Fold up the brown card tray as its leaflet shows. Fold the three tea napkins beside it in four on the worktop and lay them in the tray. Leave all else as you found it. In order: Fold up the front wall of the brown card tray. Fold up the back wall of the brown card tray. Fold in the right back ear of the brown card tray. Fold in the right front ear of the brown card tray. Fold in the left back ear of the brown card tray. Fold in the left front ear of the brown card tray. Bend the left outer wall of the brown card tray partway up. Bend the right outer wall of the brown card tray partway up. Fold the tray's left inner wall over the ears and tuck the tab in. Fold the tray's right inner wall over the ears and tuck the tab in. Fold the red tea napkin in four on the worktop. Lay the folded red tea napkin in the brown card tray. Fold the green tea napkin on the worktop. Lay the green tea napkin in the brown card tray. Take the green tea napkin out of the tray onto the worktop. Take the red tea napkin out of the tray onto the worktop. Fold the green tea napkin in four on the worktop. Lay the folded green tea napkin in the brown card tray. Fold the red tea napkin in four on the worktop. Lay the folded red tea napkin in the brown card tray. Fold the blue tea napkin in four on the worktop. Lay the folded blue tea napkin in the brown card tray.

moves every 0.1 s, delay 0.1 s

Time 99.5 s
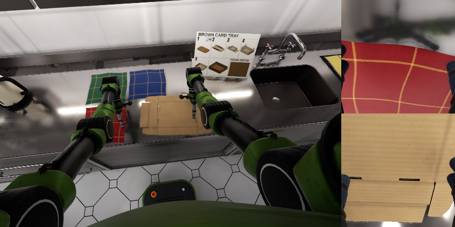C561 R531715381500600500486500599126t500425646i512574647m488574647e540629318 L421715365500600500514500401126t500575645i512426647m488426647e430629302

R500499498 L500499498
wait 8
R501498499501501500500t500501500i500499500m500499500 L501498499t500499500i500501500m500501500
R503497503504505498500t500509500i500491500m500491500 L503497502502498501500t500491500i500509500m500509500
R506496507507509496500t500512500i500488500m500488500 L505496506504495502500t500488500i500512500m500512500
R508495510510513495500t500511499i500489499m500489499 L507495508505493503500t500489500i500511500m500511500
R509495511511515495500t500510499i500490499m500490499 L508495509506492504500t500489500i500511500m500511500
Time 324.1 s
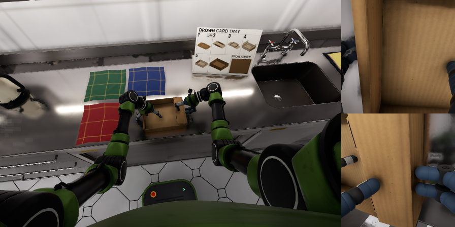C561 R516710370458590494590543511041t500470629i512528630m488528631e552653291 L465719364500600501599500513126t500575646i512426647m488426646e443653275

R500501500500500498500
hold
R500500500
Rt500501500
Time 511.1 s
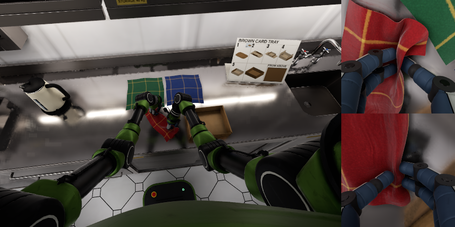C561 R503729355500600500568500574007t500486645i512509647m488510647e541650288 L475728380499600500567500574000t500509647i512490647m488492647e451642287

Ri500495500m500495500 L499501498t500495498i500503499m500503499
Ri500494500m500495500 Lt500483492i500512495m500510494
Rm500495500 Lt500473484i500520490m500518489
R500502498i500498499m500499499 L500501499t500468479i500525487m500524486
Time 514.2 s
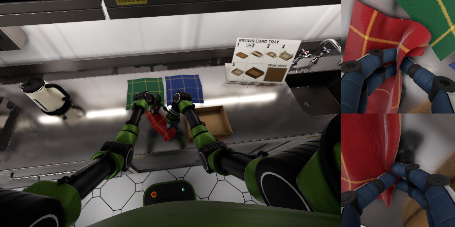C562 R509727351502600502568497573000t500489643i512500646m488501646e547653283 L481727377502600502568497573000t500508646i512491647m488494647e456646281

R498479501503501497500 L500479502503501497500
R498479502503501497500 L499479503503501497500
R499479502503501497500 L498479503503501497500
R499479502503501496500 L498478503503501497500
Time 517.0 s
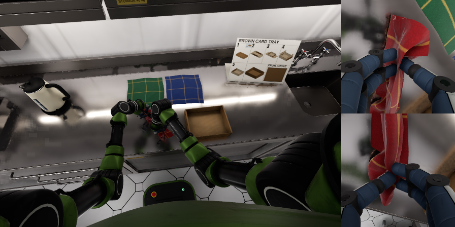C561 R486716344518597519565474572000t500489643i512500646m488501646e538653276 L458716369518597519565474572000t500508646i512491647m488494647e442654261

R488516485500498500500 L487516484
R488515486 L487516484500499500500
R489514486 L488514486
R490513487 L489512486
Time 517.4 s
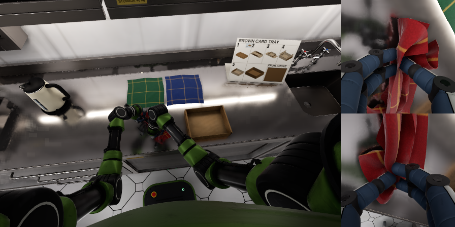C561 R482721339518596519564474573000t500489643i512500646m488501646e537653274 L453721364518597519564474572000t500508646i512491647m488494647e442654257

R491511488 L490510487
R491509489 L491508488
R492506490 L492506490
R493504490 L493505491
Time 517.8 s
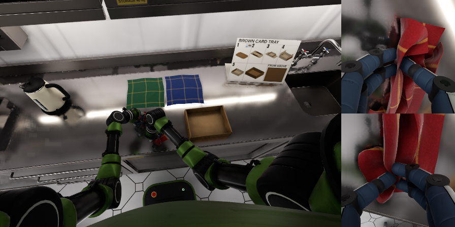C561 R479725336518597519563474573000t500489643i512500646m488501646e537653273 L450725361518597519564474573000t500508646i512491647m488494647e441655254

R494503491 L493504491
R494503491 L494503492
R495502492 L494502492
R495502493 L495501493
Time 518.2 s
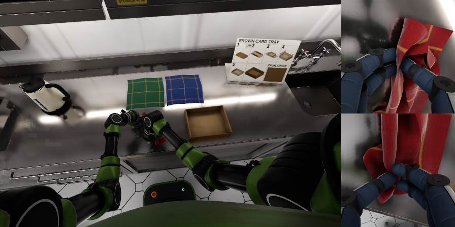C561 R477726333518597519563474573000t500489643i512500646m488501646e536653273 L448726358518597519564474573000t500508646i512491647m488494647e441655252

R496501493 L495501493
R496501494 L496500494
hold
R499500497
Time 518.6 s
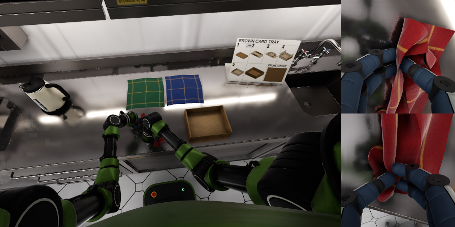C561 R475727331517597519563474573000t500489643i512500646m488501646e536653272 L446727356518597519564474573000t500508646i512491647m488494647e441656251

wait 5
R501500499
hold
hold
R502496500 L501496500501499501500
R503492501501499500500 L502492501
R503488501 L503488502
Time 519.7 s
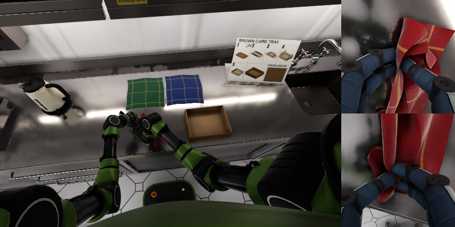C561 R475727331517597519563474573000t500489643i512500646m488501646e536653272 L446727356517597519564474573000t500508646i512491647m488494647e441656250

R504487502 L504487503
R504485503500501500500 L504485504
R505485504 L505485505
R506483505 L506483506500501500500
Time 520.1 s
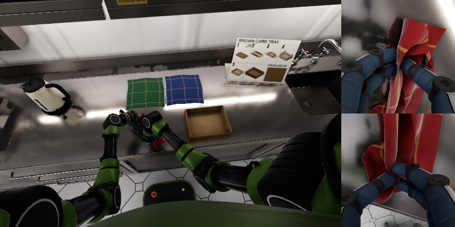C561 R476723332517596520563473573000t500489643i512500646m488501646e537654272 L447723357516597520563474573000t500508646i512491647m488494647e442656250

R507482506 L507482507
R508481507500501500500 L508480508
R508480508 L509479510500501500500
R509478510 L510477511
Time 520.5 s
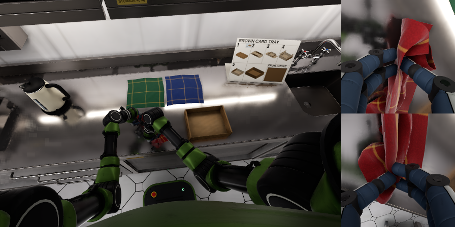C561 R478718334517597520564474572000t500489643i512500646m488501646e538654272 L449718359516597520564474573000t500508646i512491647m488494647e442656251

R511476513500501500500 L511476514501501499500
R513473516501501499500 L514473517501501499500
R515471518501502499500 L516471519501502499500
R517470521 L518470522501502499500
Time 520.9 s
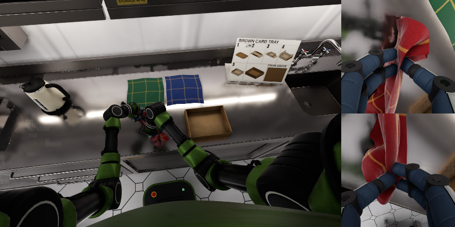C561 R480711338517597520564474572000t500489643i512500646m488501646e538654273 L452711364517596520564474572000t500508646i512491647m488494647e442655254

R518470522501502499500 L519469524502502499500
R519472523501502498500 L521471525
R519474523502501498500 L520474526502501498500
R518478523502501498500 L519478524501502499500
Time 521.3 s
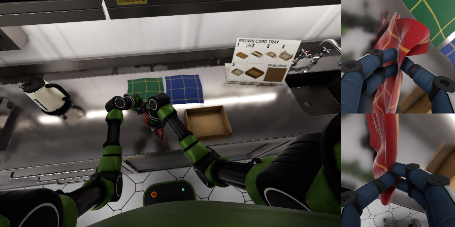C561 R486702345519596520566472570000t500489643i512500646m488501646e537653276 L457702371519596521566472570000t500508646i512491647m488494647e442654260

R516482521 L518482523501502498500
R514485520501502499500 L516485521
R513487518 L515487520501501499500
R512490517501502499500 L513489518501501499500
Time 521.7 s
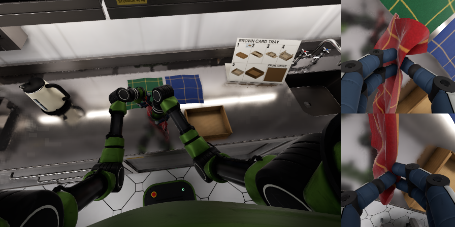C561 R491696352520596522566470569000t500489643i512500646m488501646e537652280 L463696379520596521566471569000t500508646i512491647m488494647e443651268

R512491515 L512490517
R511492514501501499500 L512492515501501500500
R510493513 L511492514501501500500
R509495512 L510494513501502500500
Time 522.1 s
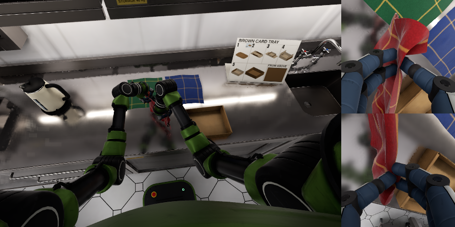C561 R494693357521595522567469568000t500489643i512500646m488501646e536651283 L467693384521595522567470568000t500508646i512491647m488494647e444649273

R508496511500502500500 L508495512
R507497511 L508496512
R506497509 L507497510
R505498506 L506497507
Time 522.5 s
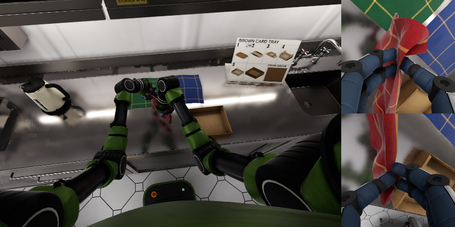C561 R497692361522595522568469567000t500489643i512500646m488501646e536650286 L470692389521595522568469567000t500508646i512491647m488494647e444647278

hold
hold
hold
R500499499 L500499499
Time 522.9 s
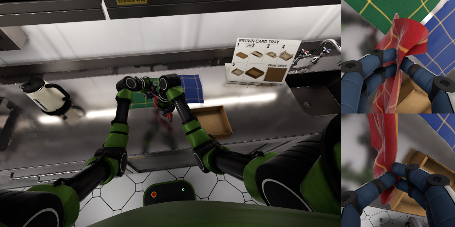C561 R498691363522595522568469566000t500489643i512500646m488501646e536649287 L471691390521595522568469567000t500508646i512491647m488494647e445646279

hold
hold
hold
hold
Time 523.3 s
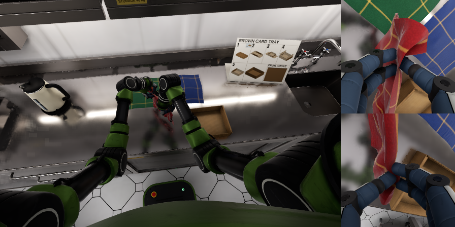C561 R498691363522595522568469566000t500489643i512500646m488501646e536649287 L471691391522595522568469567000t500508646i512491647m488494647e445646280

hold
hold
hold
R499499496 L499499497500501499500
R497499494 L497499494
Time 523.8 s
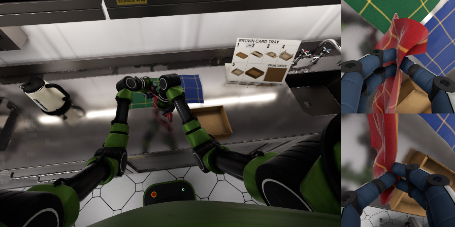C561 R498691363522595522568469566000t500489643i512500646m488501646e536649287 L471691391522595522568469567000t500508646i512491647m488494647e445646280

R495499491 L494500491499501500500
R493499488 L493500488
R491500485499500501500 L491500485
R489500482 L489500483499500501500
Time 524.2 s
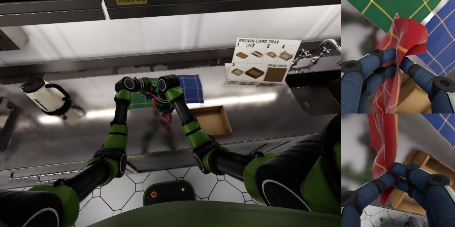C561 R496691361522595522568469566000t500489643i512500646m488501646e536650286 L470691389522595521569469566000t500508646i512491647m488494647e444647278

R486500479498501502500 L486499479498500502500
R484500475498501502500 L484499476497500502500
R481500472497501503500 L481500472497500503500
R479500468497500503500 L479500469497500503500
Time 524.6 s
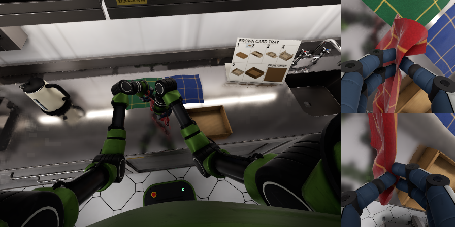C561 R493691356521596520569471566000t500489643i512500646m488501646e536651283 L466691383521596520569472567000t500508646i512491647m488494647e443649274

R477500466496500504500 L477501466496500504500
R476500464496500505500 L476501465496500504500
R476502464495500505500 L476501464495500505500
R476502464495499505500 L475502463495500505500
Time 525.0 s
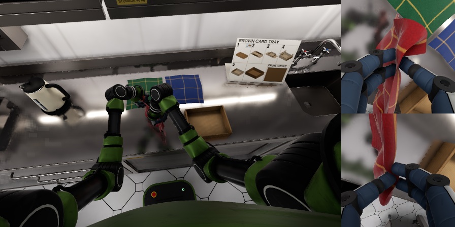C561 R486692346517597516570476567000t500489643i512500646m488501646e536652279 L459692373517597516570476568000t500508646i512491647m488494647e442652266

R477502466495498505500 L475502464494499506500
R479503468495498506500 L476502466494498506500
R481503471495497506500 L478503469495497506500
R483503474495497506500 L480503472495497505500
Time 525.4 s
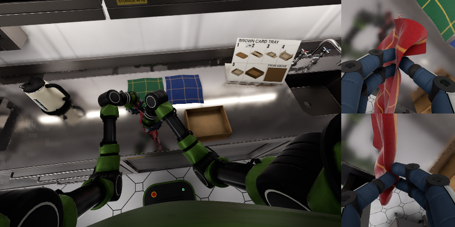C561 R478692335512599512570484569000t500489643i512500646m488501646e537653275 L451692362512599511570484569000t500508646i512491647m488494647e441654259

R486503478495497505500 L483503475495497504500
R488503481495497504500 L485502479496497504500
R491502485496498503500 L488502483496498504500
R492502488497498503500 L490501486497498503500
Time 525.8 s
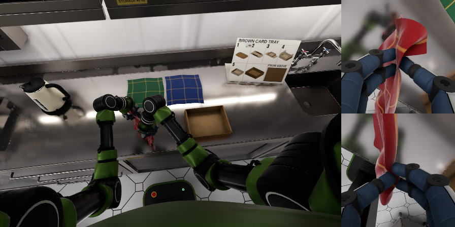C561 R473694328506600506569491572000t500489643i512500646m488501646e537654273 L445694354507600506569491572000t500508646i512491647m488494647e441655254

R494501490498498502500 L492501488497498502500
R495501492498498502500 L494501490
R497500494 L497500494499499501500
hold
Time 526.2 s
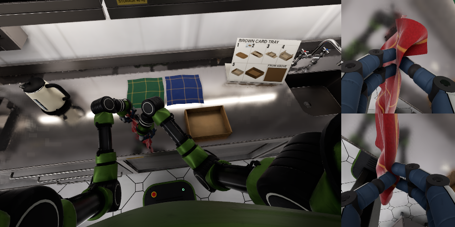C561 R471694325504600504567495574000t500489643i512500646m488501646e537654272 L442694351504600503567495574000t500508646i512491647m488494647e441655251

L500499498500500501500
hold
hold
hold
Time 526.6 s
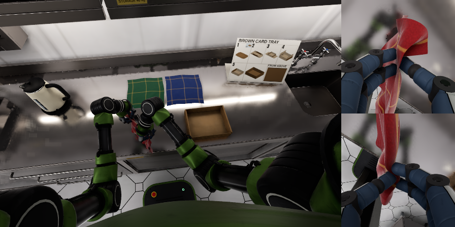C561 R470694324503600503567496574000t500489643i512500646m488501646e537654272 L442694350503600503567496574000t500508646i512491647m488494647e442656251

hold
hold
hold
R503502501500500501500 L503502501499500501500
R505505503499501501500 L505505503499500502500
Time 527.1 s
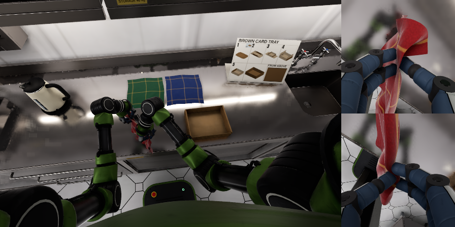C561 R470694324503600503567496574000t500489643i512500646m488501646e537654272 L442694349503600503567496574000t500508646i512491647m488494647e442656251

R507508505498501502500 L507508505
R508509506 L507509506499500502500
R509510507498500502500 L508509507499500502500
R509510507 L509510508498500502500
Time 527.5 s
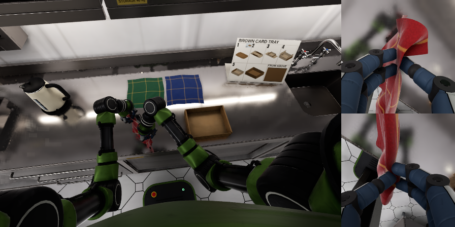C561 R471696325501600501567498574000t500489643i512500646m488501646e538654272 L443696351501600501567498574000t500508646i512491647m488494647e442655252

R510511508498500502500 L510511508
R511512509498500502500 L511512509498499502500
R512514510498500502500 L512513510498500502500
R513515511498500502500 L513514512498500502500
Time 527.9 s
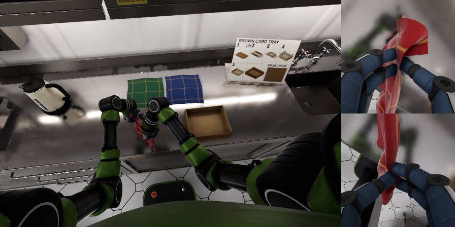C561 R474700328499600499567501574000t500489643i512500646m488501646e539654273 L446700353499600499567501574000t500508646i512491647m488494647e442655255

R515517513498500502500 L514517513498500502500
R516518514498500502500 L516518514498500502500
R517520515498500503500 L517519515498500503500
R518520516497500503500 L518520516498500503500
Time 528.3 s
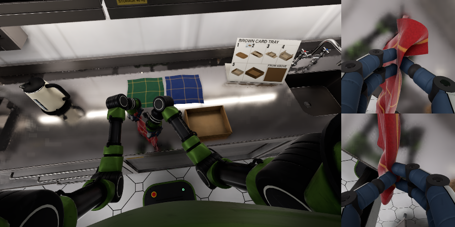C561 R478705332497600497567504574000t500489643i512500646m488501646e540653275 L450705358497600497567504574000t500508646i512491647m488494647e443654260

R519521516497500503500 L519520517498500503500
R519520517497500503500 L519520517497500502500
R519520517497500503500 L519519517497500503500
R519519517497500503500 L518519516497500503500
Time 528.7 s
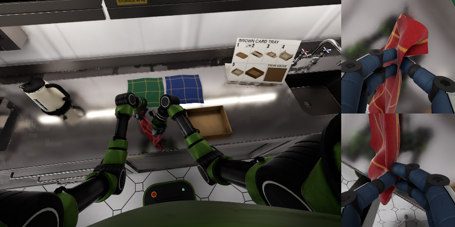C561 R483712337494600493567509574000t500489643i512500646m488501646e540653278 L455712363494600494567509574000t500508646i512491647m488494647e444652267

R518518516497500503500 L518518515497500503500
R517517515497500503500 L517517515497500503500
R516516514 L517516515497500503500
R516516514497500502500 L516515514497500503500
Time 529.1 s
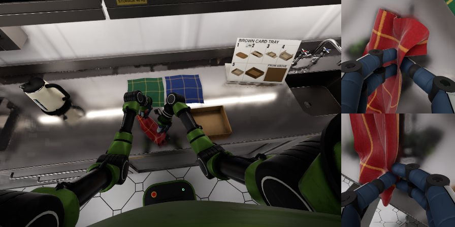C561 R489718343490599490567514573000t500489643i512500646m488501646e540651282 L460718368491599490566514574000t500508646i512491647m488494647e447649275

R515514513497500503500 L515513513497500503500
R514512513497500503500 L514512512
R513509512498500503500 L513510512498500502500
R512507511498500502500 L512508511498500502500
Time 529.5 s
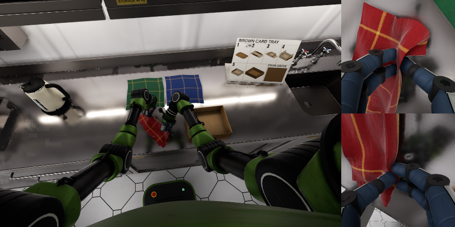C561 R493722347488598486566518573000t500489643i512500646m488501646e541650288 L465722373488598486566519573000t500508646i512491647m488494647e449644284

R512506510498500502500 L511505510498500502500
R511505509498500502500 L511504509498500502500
R510504508498500502500 L510503508498500502500
R509503508498500502500 L509503508498500502500
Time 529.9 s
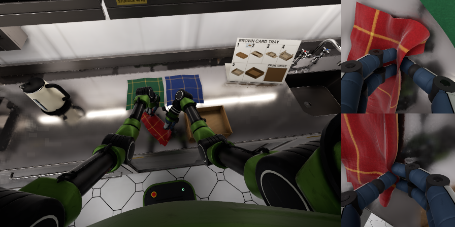C561 R497725350485598484566522572000t500489643i512500646m488501646e541648293 L469725376485598484565522572000t500508646i512491647m488494647e452639291

R509502507498500502500 L508502508498500502500
R508501507 L508501507498500502500
R506500504499500501500
R503500502
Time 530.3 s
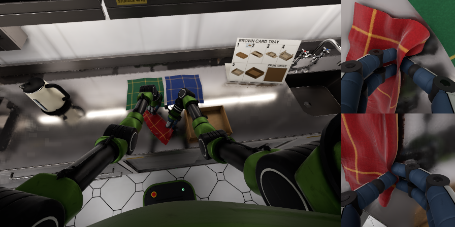C561 R500726353483597482565525572000t500489643i512500646m488501646e541646297 L471726379483597481565525572000t500508646i512491646m488494647e455634298

hold
hold
hold
hold
